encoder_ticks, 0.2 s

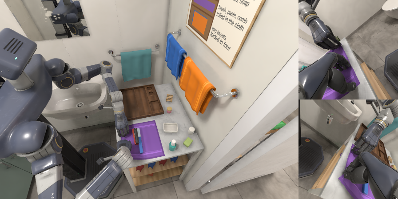R joints 76 67 -94 111 97 -73 -58, 348 -182 35, 0 0 -100, 0 100 0, 0, tips 14 42 125, 20 48 125, 4 49 126, -12 47 122, -28 49 110. L joints 33 72 -99 108 80 -51 -17, 349 -26 22, 0 0 -100, -1 100 0, 48, tips 15 -15 125, 21 -78 126, 3 -79 126, -13 -79 122, -27 -81 109. Torso joints 509. Base. Camera 429 -530 850, 15 66 -74, 97 -23 -1
2908,2808,973,3313,3155,1214,1389,0,14,42,125,20,48,125,4,49,126,-12,47,122,-28,49,110,2427,2867,917,3273,2956,1465,1857,48,15,-15,125,21,-78,126,3,-79,126,-13,-79,122,-27,-81,109,509,0,0,2048

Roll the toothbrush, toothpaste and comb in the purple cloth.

2908,2808,973,3313,3155,1214,1390,1,16,62,117,20,39,121,5,43,123,-12,46,121,-28,49,110,2429,2856,907,3267,2948,1472,1850,47,15,-16,125,21,-78,126,4,-79,126,-13,-79,121,-27,-81,109,509,0,0,2048
